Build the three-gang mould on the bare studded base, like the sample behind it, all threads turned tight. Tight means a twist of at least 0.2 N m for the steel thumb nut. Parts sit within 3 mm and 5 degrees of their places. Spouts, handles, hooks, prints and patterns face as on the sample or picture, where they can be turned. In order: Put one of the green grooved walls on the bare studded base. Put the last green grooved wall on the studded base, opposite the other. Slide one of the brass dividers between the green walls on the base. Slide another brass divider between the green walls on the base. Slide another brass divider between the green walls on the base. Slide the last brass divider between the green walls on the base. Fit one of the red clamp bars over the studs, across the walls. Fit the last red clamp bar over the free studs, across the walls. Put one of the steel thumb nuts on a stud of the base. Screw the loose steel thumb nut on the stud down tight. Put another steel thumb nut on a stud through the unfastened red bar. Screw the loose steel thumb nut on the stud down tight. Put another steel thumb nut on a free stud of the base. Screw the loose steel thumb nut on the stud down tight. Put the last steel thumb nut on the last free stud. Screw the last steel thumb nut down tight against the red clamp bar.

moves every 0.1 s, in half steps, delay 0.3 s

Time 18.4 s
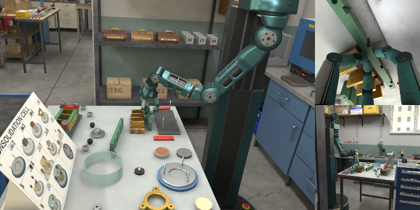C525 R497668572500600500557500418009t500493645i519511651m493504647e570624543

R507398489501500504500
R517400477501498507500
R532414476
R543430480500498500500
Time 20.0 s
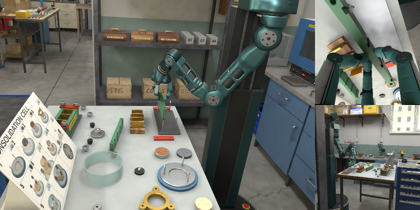C525 R512645567500600501558501419008t500494644i520511652m493504646e574627542

hold
R503490500
hold
hold
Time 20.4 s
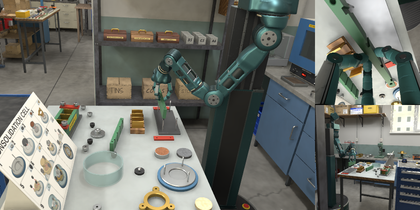C525 R512645567500600501558500419008t500494644i520511652m493504646e574627542

hold
R501498502495502494500
R500504503491504489500
R500506503
R501508502498500497500
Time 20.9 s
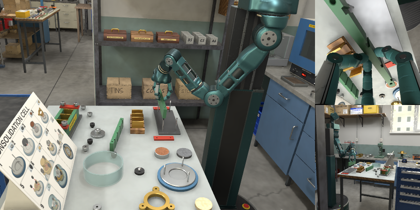C525 R512644567500600501558500419008t500494644i520511652m493504646e574627542

R503508500499500498500
R504506499
R503502500
hold
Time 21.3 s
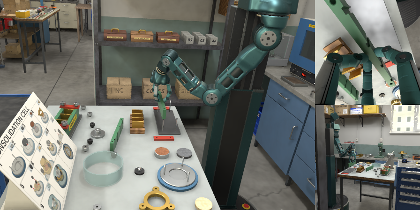C525 R512647567505600497557494418008t500494644i520511652m493504646e572626543

hold
hold
R503506500
R503524500
